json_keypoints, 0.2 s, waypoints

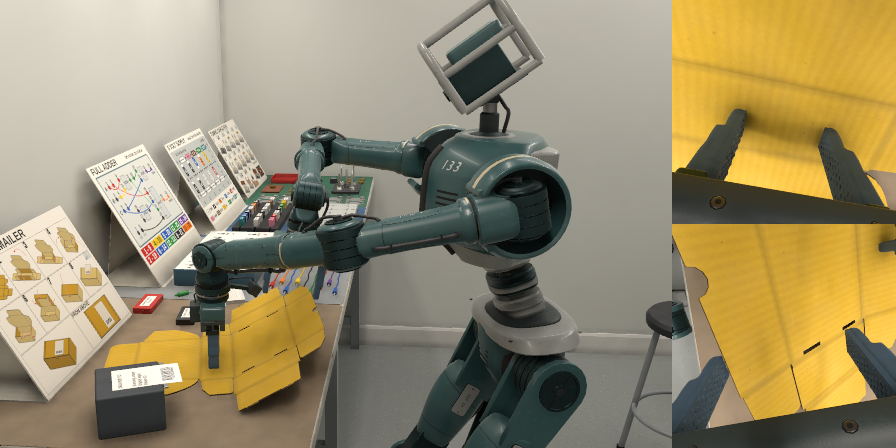R 413 -101 113, 19 0 -98, 98 0 19, 99. L 581 -12 15, 2 0 -100, 1 100 0, 62. Base. Camera 555 1407 656, -15 -96 -25, -99 16 0
{"right": {"points": [390.9, -100.8, 230.6, 355.0, -101.4, 101.5, 472.0, -100.9, 123.9]}, "left": {"points": [578.1, -12.0, 135.2, 581.3, 28.8, 15.1, 580.2, -53.4, 15.3]}, "base": [0.0, 0.0, 0.000]}

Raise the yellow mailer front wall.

{"right": {"points": [328.9, -118.9, 202.7, 338.2, -103.3, 77.7, 411.3, -103.3, 108.1]}, "left": {"points": [577.9, -11.3, 128.9, 580.2, 29.8, 8.9, 579.5, -52.5, 9.0]}, "base": [-0.1, 0.1, 0.000]}
